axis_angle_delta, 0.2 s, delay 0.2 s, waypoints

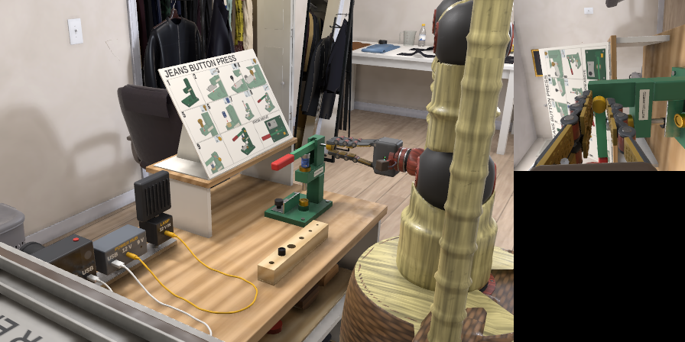R 445 -412 196, 100 1 -1, -1 0 -100, 19. Base. Camera -166 879 668, 52 -77 -36, -83 -56 0

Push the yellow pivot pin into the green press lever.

position: 1.0 0.0 -0.1; rotation: -0.05 0.87 0.48 0.9; gripper: 1.2
base: 0.0 0.1 0.0
